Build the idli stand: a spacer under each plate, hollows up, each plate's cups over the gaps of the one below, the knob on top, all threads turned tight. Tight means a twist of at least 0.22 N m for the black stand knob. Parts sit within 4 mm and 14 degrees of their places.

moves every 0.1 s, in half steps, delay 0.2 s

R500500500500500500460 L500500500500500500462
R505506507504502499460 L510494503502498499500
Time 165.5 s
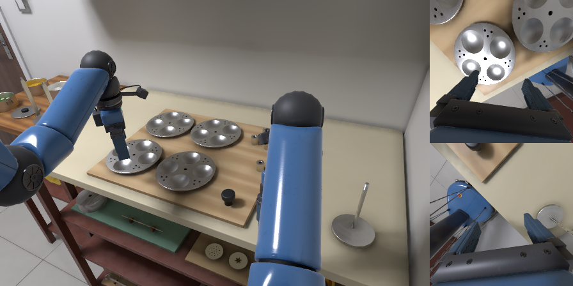C534 R531614348500600500585500553094e513581274 L432615417500600500533500406094e416571340

R514514520508502499460 L522486506507494497500
R528528538515504500500 L544474515512490493500
R543542560526508501463 L569462522517484489500
R553540574531512503500 L586450529522480485500
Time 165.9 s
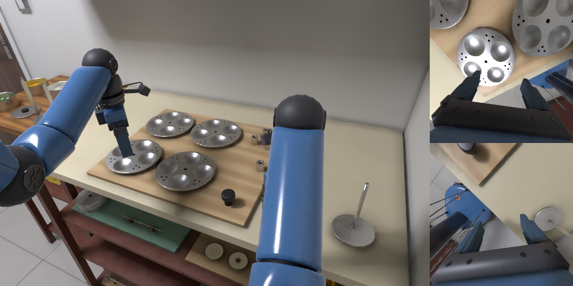C534 R534618352500600506586496551064e513581274 L437612419503600505537504407073e418571340

R555522580533516507500 L593446530520480479500
R553486576532520509500 L596446531518480476500
R548444567527522509500 L593446530515480473500
R539414556523522508500 L590448527512482470500
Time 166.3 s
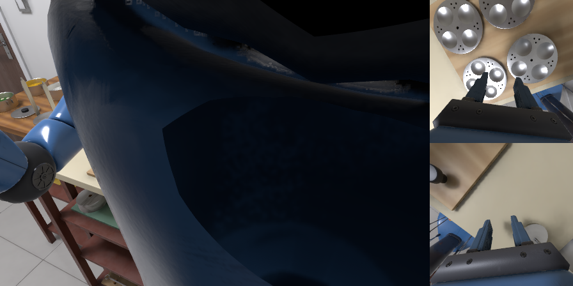C534 R546622368498596529591490539042e516580279 L457600425515597521552510415056e423569341

R533402545518522508500 L585450525509484468500
R531398541516522509500 L567460519505488474500
R531398541516522509500 L547472511502492482500
R531398540514522508500 L526484507500496489500
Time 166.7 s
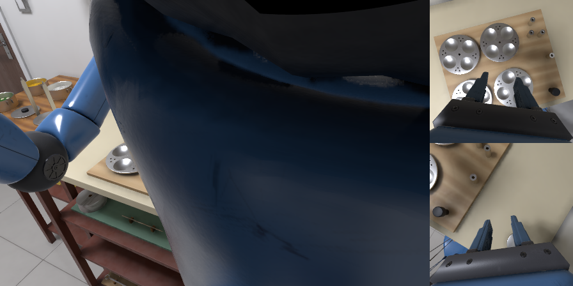C534 R555599380499590545598491519042e522578287 L476589430533589530564502424056e427567344

R531398540514522509500
R529400540514520509500 L500500500502500499500
R528404538514518509500
R522422530512516508500
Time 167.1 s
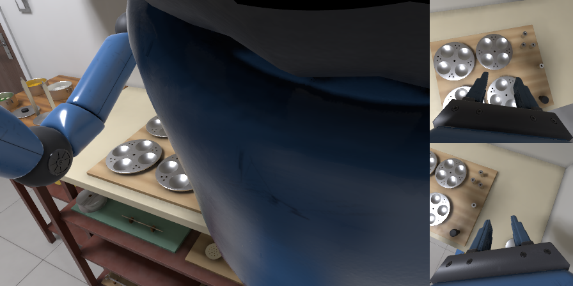C534 R561579388501585553600496505042e528573298 L479588431536588531565500424056e428566345

R518446519509512505500
R511470511505506502500
hold
hold
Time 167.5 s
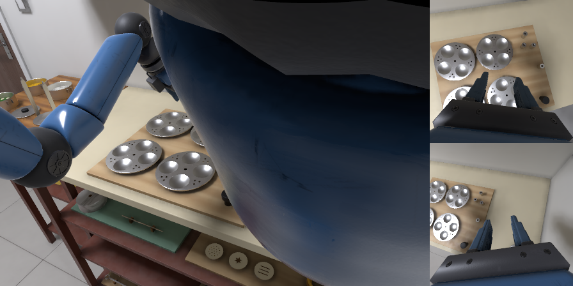C534 R565567393502581559600500495042e533569304 L479588431536588531565500424056e428566345

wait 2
L500498500 B500501499
B500507492
B500517480
R496498500 B501528467
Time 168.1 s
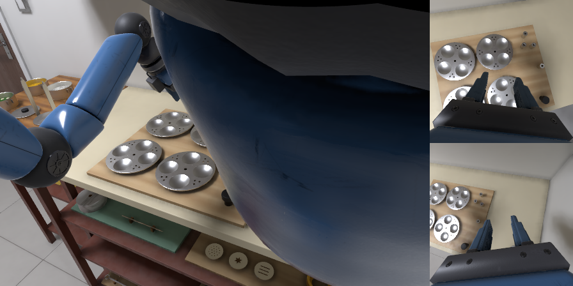C534 R565567393502581559600500495042e532569304 L479588431536588531565500424056e428566345

B502538455
B503547446
B503553439
B504556434
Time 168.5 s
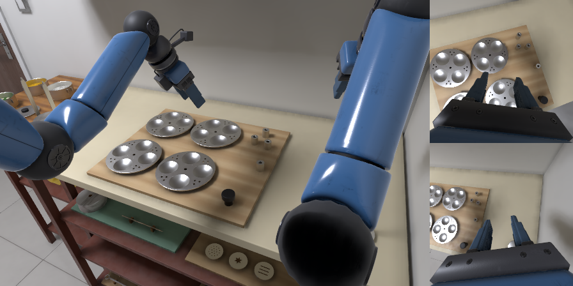C534 R567567382510581558598501482042e522569299 L487588432539588526554501416056e424566354

R501500502 B504557431
B505556432
B504554436
B503548442
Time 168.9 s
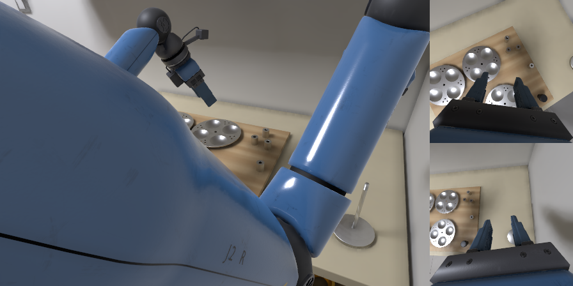C534 R566566367522581554592500462042e505569295 L497588432544588517536500407056e421566369

B502541451
B502532461
B501522474
B500511487
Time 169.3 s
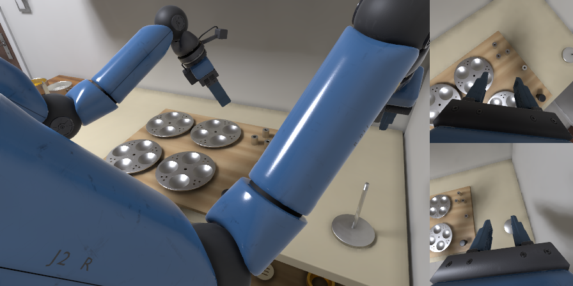C534 R563566358530581551586500449042e493569294 L505588432546588510522500402056e420566380

hold
hold
hold
hold
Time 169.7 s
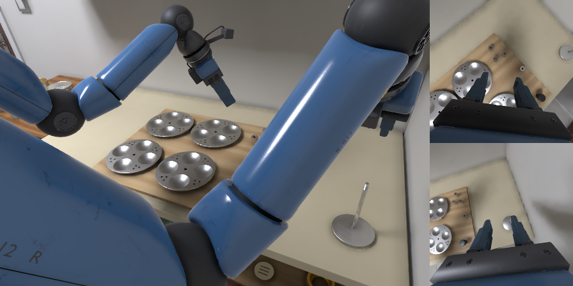C534 R563567355531581549584500446042e491569294 L507588431546588509519500402056e421566382

hold
hold
hold
hold
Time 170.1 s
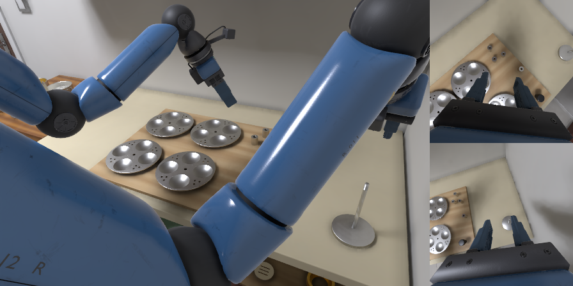C534 R563567354531581550584500446042e491569294 L507588431546588509519500402056e421566382

hold
L501500497
R500508500e500510500 L500508500e500510500
R498524501e500524500 L498524501e500524500
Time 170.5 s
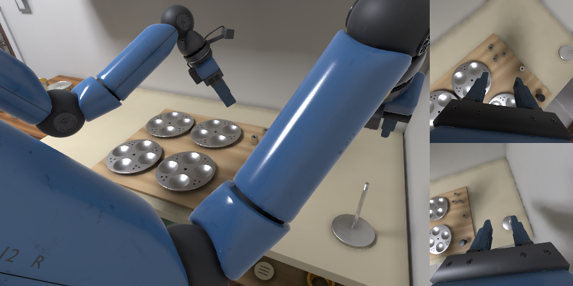C534 R563567355531581550584500446042e491569294 L507588431546588509519500402056e420566382

R498538501e499538498 L498538501e500536500
R500548500e497544497 L500548500e497542499
R500550500e497544497 L500550500e497544499
R500546500e497542499 L500546500e499542498
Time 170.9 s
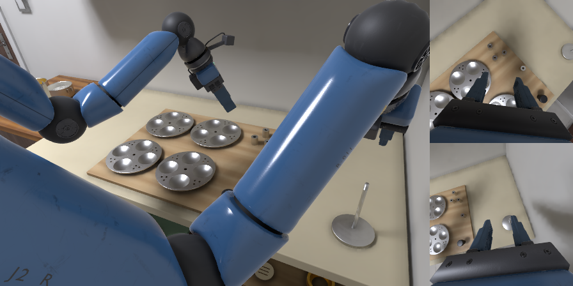C534 R563573355531581550584500446042e490576294 L507595431546588509519500402056e420573381

R500540500e500540500 L500538500e500540500
R499538498e500540500 L500536500e500540500
R499536498e500540500 L500536500e500540500
R500536500e500540500 L500538500e500540500
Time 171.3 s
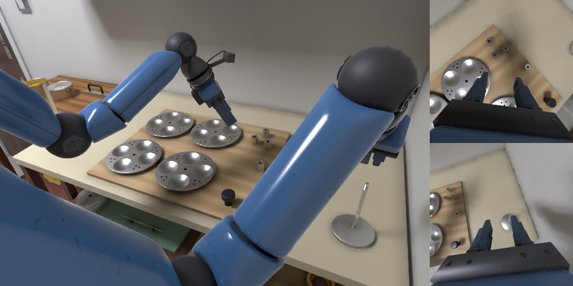C534 R563584355531581550584500446042e490585293 L507606431546588509519500402056e420583381

R500536500e501540502 L500538500e500540500
R500530500e505538502 L500530500e503538501
R500516500e506526504 L499514498e503526503
hold
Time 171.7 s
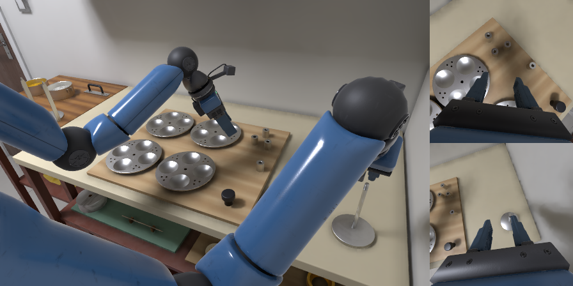C534 R563592355531581550584500446042e490594294 L507614431546588509519500402056e420591381

hold
hold
hold
L500502500
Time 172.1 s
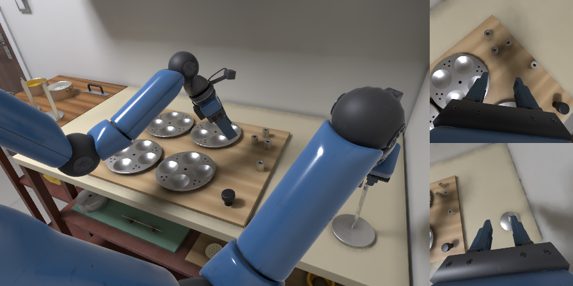C534 R563593355531581550584500446042e491595294 L507614431546588509519500402056e421593382

R505502491
R512502482500502500500
R515500479500504500500
R514500482
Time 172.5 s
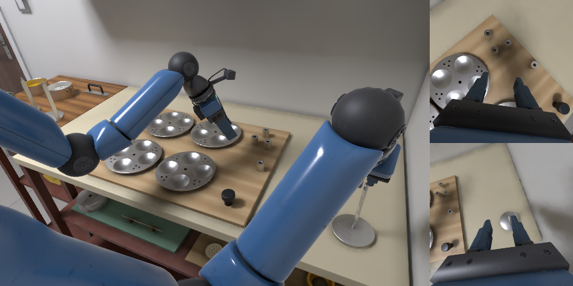C534 R564593353531581549584500446042e491595293 L507614431546588509519500402056e420593382

R508500488
hold
hold
hold
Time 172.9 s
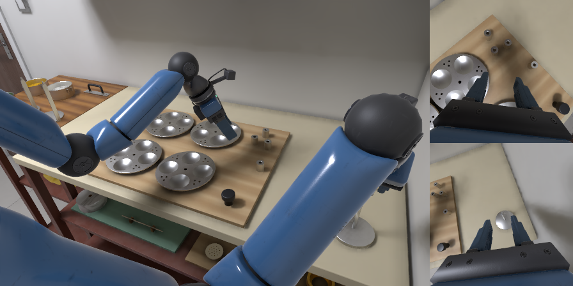C534 R566593350532581549583500445042e492595292 L507614431546588509519500402056e420593382

hold
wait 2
R504512505
R508528510499502498500
R510546515
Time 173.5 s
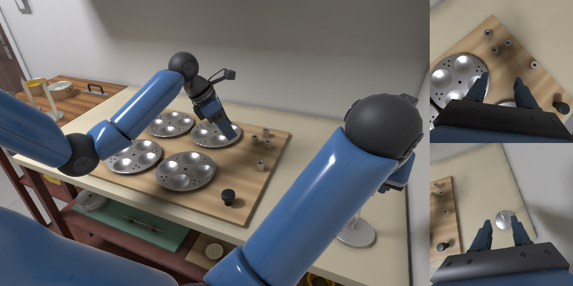C534 R567594351532581549583500445042e492595292 L507614431546588509519500402056e420593382

R512560519
R514562520
R514556520
R512542519
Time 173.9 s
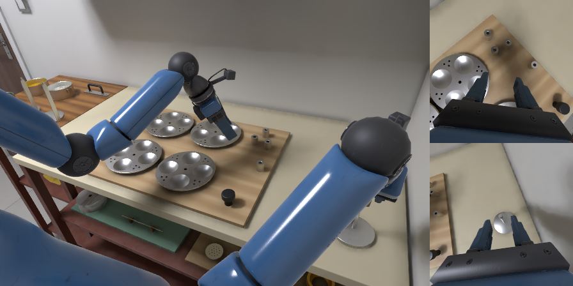C534 R570606355533581548583500444042e489597292 L507614431546588509519500402056e420593382

R508524514
R506508509
R501502502
hold
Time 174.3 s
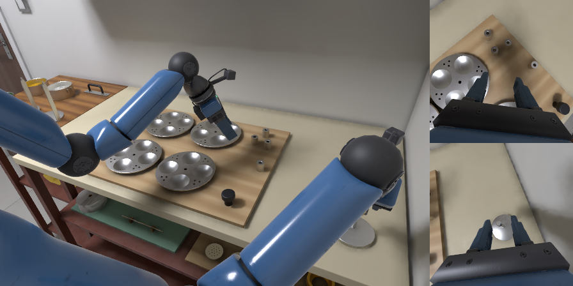C534 R572613358533581548583500444042e489597293 L507614431546588509519500402056e420593382

R500498500500500500460
R500498500500500500460
R500500500500500500460
R498500501500500500460
